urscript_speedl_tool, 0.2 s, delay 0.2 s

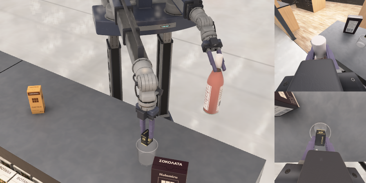R 35 919 984, 1 100 0, -76 1 65, 29. L 348 792 1250, 18 47 -87, -98 0 -20, 29. Camera 1064, 0 59 81, 100 0 0

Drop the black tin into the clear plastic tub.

speedl(in_tool([0.002, -0.001, 0.099, 0.00, 0.00, 0.00]), a=5) # right
rq_move(255) # right
speedl(in_tool([-0.101, 0.001, 0.047, 0.00, -0.03, 0.00]), a=5) # left
rq_move(255) # left
